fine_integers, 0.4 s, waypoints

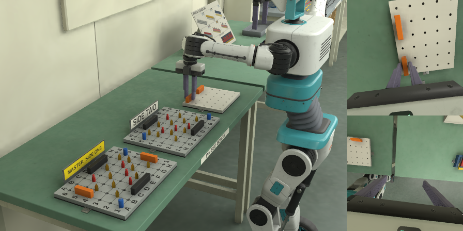R 360 -423 279, 0 0 -100, 0 -100 0, 128. L 507 61 21, 0 0 -100, -100 -5 0, 25. Base. Camera -422 1834 856, 45 -79 -42, -87 -50 -1
35983,-42271,27867,-31415,24,-12,12800,50686,6090,2150,22810,-21597,-18,2497,0,0,0

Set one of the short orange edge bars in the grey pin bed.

35970,-42278,27864,-31413,26,-11,12800,50673,6112,1665,22807,-21600,10,0,-18,-1,0
